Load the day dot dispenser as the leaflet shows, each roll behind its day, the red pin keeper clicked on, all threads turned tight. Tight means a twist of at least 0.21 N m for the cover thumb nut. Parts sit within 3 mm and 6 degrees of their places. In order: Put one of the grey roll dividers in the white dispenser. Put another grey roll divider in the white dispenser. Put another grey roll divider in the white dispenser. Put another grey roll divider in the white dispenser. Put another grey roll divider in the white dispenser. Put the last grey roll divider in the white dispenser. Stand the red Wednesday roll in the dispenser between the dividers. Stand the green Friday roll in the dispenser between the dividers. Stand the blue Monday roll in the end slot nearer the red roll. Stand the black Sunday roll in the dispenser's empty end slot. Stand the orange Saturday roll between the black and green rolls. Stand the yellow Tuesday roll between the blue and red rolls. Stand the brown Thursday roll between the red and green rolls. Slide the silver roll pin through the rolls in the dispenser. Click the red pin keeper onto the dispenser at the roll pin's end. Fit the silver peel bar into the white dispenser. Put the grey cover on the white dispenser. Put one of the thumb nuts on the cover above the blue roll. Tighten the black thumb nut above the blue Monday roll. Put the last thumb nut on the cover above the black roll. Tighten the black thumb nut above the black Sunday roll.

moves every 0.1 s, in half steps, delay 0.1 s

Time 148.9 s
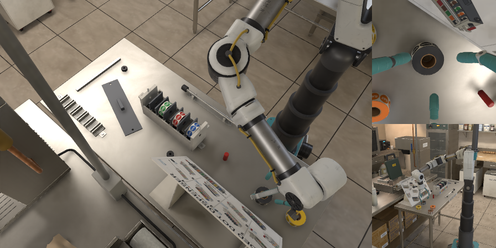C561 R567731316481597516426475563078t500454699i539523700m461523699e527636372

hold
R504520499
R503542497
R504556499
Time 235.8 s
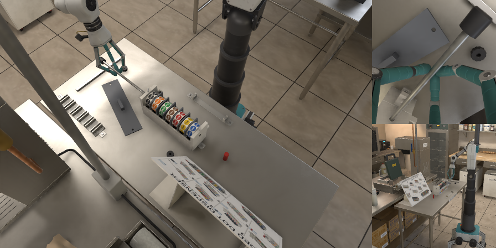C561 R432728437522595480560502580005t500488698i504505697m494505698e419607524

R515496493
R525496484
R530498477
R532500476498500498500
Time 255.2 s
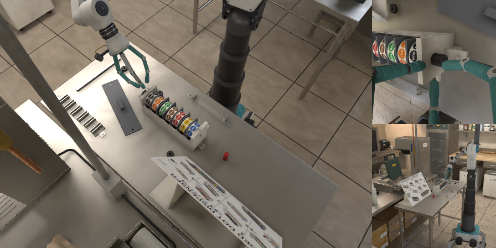C561 R460712414545581461479551583029t500479700i518510699m482511700e418612520

R561388453499468515500
R587416433499454521500e477554417
R608450414499442525500e473590361
R616476404498438529500e481598318
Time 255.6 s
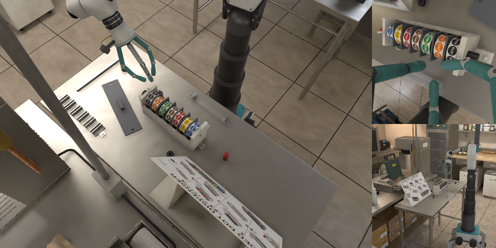C561 R473697404544585471454549574029t500479700i518510699m482510700e414619507

R623490400499434531500e496594292
R625494402497434531500e517572277
R628494403497434531500
R628494405497434531500
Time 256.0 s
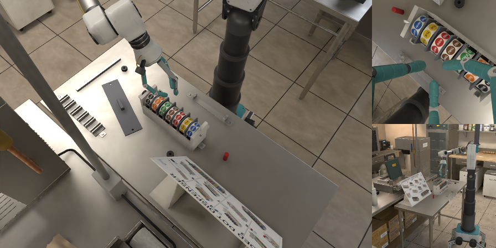C561 R493696387536592487421538548029t500479700i518510699m482510700e415634468

R630494405497434531500
R630494405495434532500
R630494405495434532500
R629496407495434532500
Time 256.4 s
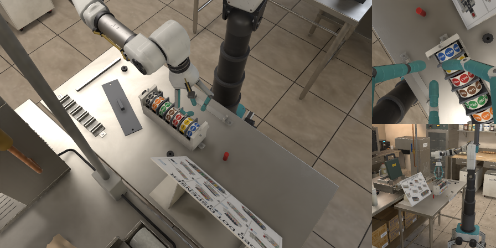C561 R514696370521598497403521512029t500479700i518510699m482510700e431635429

R626508412497436531500
R619528418496440530500
R598562435495452524500
R571592451495464515500
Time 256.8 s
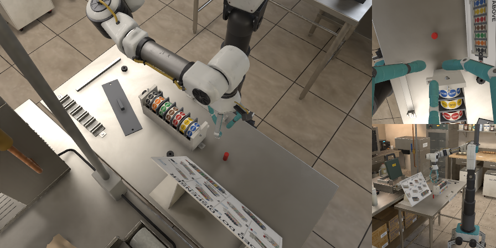C561 R533701355504600501403504475029t500479700i518510699m482510700e456631403

R539616473496480509500
R516624488
R504610499
R503588503
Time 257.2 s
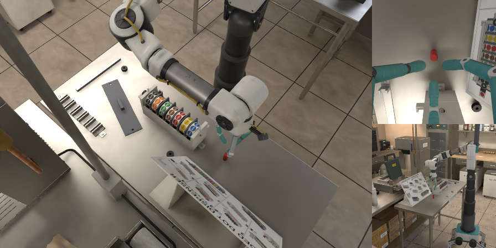C561 R537721351499600500406499467029t500479700i518510699m482510700e465639402

R502552502
hold
hold
hold
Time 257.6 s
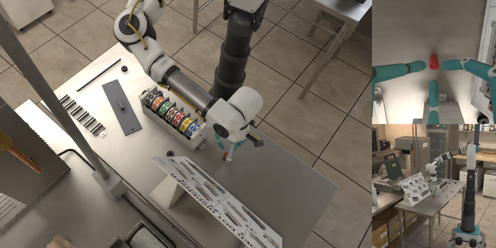C561 R537728351500600499406499467029t500479700i518510699m482510700e466642403

hold
R504512501500498500500
R504526501
R504532501
R502530502
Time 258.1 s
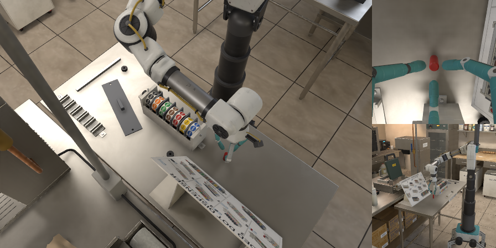C561 R538731351500600500406500466029t500479700i518510699m482510700e466643403

R502526500500500500500
R502522502
hold
R502504502
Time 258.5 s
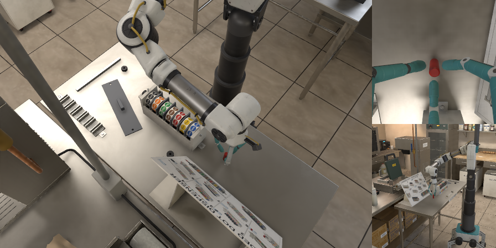C561 R538736351500600500406500466029t500479700i518510699m482510700e467645404

R502500500
hold
hold
Rt500503500i498499500m503498500
Rt500505500i496498500m505497500
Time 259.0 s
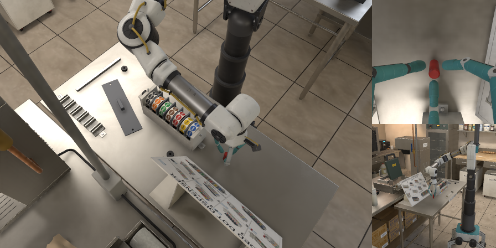C561 R537736351500600500406500466028t500480699i518510699m482510700e467645404

Rt500505500
Rt500505500i496498500m505497500
Rt500505500i496498500m504498500
Rt500503500i496498500
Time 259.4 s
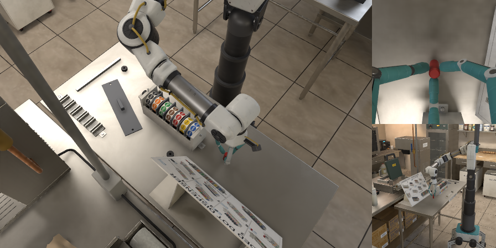C561 R538736351500600500406500466015t500487700i513508699m488507700e467645404

Rt500503499i497498499m505498498
Rt500506497i492495496m510494495
Rt500507497i490494496m511493495
Rm510494496
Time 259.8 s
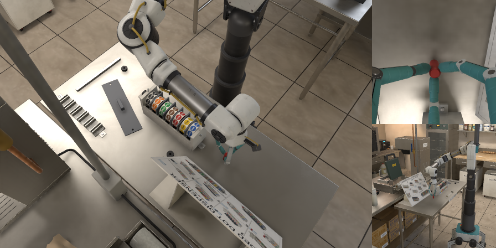C561 R537736351500600500406500466013t500488699i512507699m490506699e467645404

Rm509495497
hold
hold
R502466502
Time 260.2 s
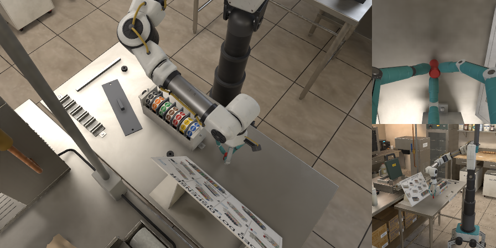C561 R537736351500600500406500466013t500488699i512507699m490506699e467645404

R502430502
R502390502
R503368503
R497354505e475438487
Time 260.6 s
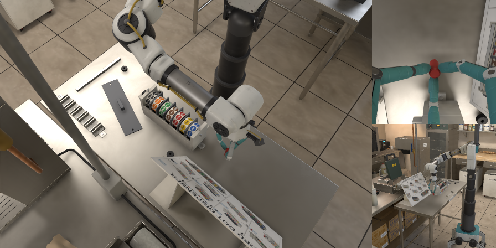C561 R537720351500600499406500466013t500488699i512507699m489506699e464638402

R489354513
R462372533
R434398552
R406436573
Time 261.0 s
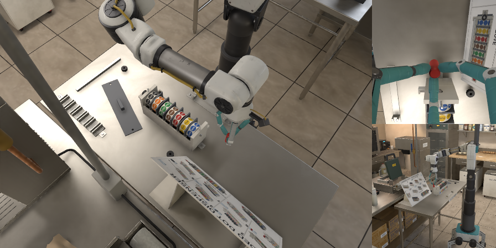C561 R532698356500600499406500466013t500488699i512507699m489506699e455628403

R390468584502500500500
R383488590
R383496592
R383498592
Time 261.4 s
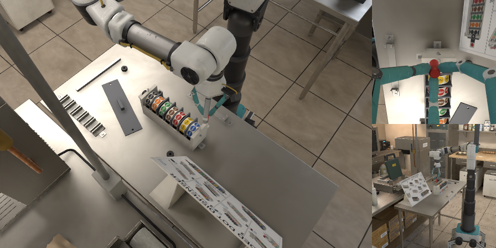C561 R511694371501600499406500466013t500488699i512507699m489506699e436625419

R385498592
R383498590
R383500590
R383500590
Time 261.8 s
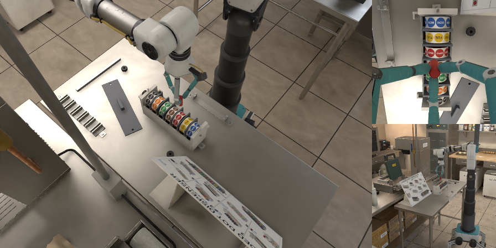C561 R490694387501600499406500466013t500488699i512507699m489506699e420623442

R385500592
R385502592
R388512587
R401536578
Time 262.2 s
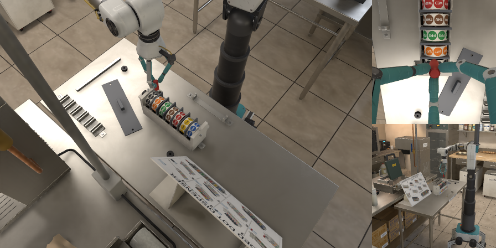C561 R470695404501600499406500466013t500488699i512507699m489506699e411619471

R418566564
R446592543502500502500
R472606523
R492600508
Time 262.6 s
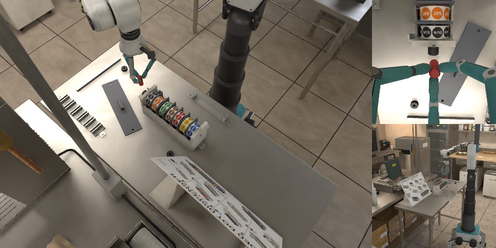C561 R458709413501600500406501466013t500488699i512507699m489506699e411621486

R500582502
R503550503
R503522503
hold
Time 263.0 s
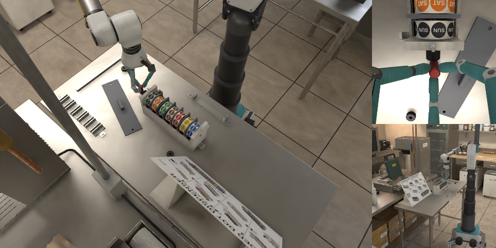C561 R458720413500600500406501466013t500488699i512507699m489506699e412625485

hold
hold
R504498501494500501500
R505500503492500500500
R505504503492500500500
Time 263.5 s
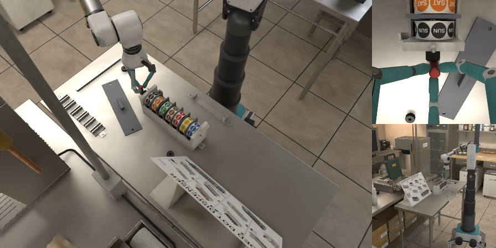C561 R458721413500600498406499466013t500488699i512507699m489506699e412625487

R503510503
R502516502
R504516501
R504510501i491493496m510496497
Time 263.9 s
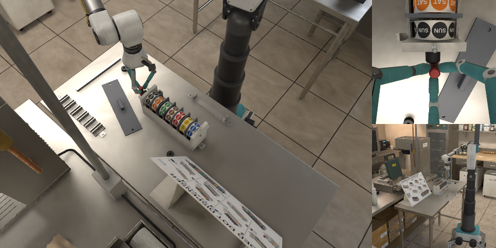C561 R458723413500600496406499466013t500488699i512507699m489506699e412625488

hold
R502500500
hold
hold
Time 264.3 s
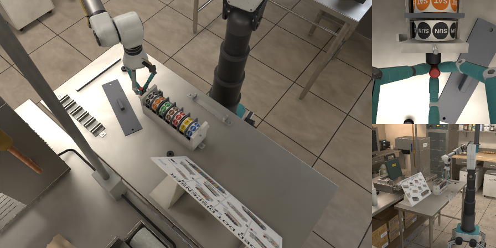C561 R458724413500600496406499466013t500488699i512506699m490506699e412625487

hold
hold
Rt500514495i480489491m519490492
R504500501t500525489i467482482m532482483
R504504501t500531486i460477477m539478477
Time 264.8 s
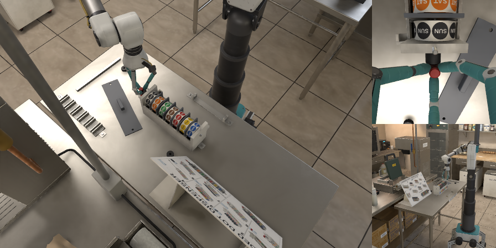C561 R458724413500600496406499466011t500489698i511507699m490506699e412626487

R504508499i460477477
R502510500m539478477
R502510500t500529487
R502512500i460476476
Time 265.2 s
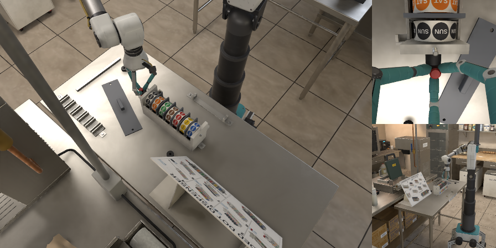C561 R458725413500600496406499466010t500490697i511507698m491506698e412626487

R502514500
hold
hold
hold
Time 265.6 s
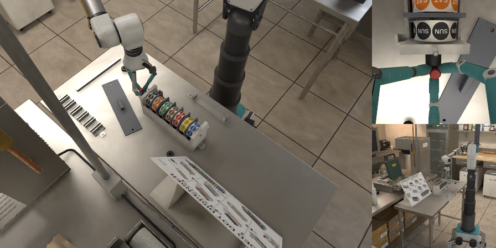C561 R458725413500600496406499466010t500490697i511507698m491506698e412626487

R502508500t500521492i469481484m531483485
R502506500t500516495i475485488m524487489
R502502500t500512496i480488491m520489491
R504498499t500510497i483490493m517492493
Rt500508498i486491494m514493495
Rt500507498i488493495m513494495
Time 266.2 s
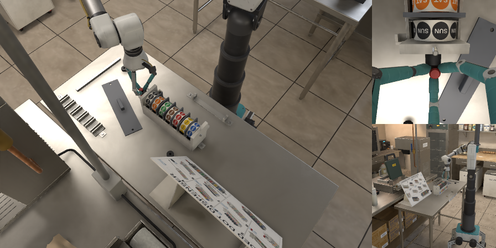C561 R458725413500600496406499466011t500489698i511507698m490506699e412626487

Rt500506498i489493495m511495496
Rt500506499i490494496m511496497
Rt500505499m510496497
Ri491495497m509496497
R504496499
R504494499i492495497m509497497
R504492499t500504499
hold
